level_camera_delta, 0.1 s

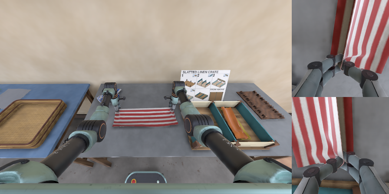R 219 684 481, -3 99 -12, 0 12 99, 0, tips 0 -3 144, 12 3 148, -12 3 147. L -233 684 465, 3 99 -13, 18 -13 -97, 0, tips 0 4 145, 12 -1 147, -12 -1 147. Base. Head 0 48. Camera 727, 0 74 67, 100 0 0

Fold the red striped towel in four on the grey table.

R502506504499500500500t500527482i500473484m500476486 L498507503500502499501t500472481i500523486m500523485 B500500500
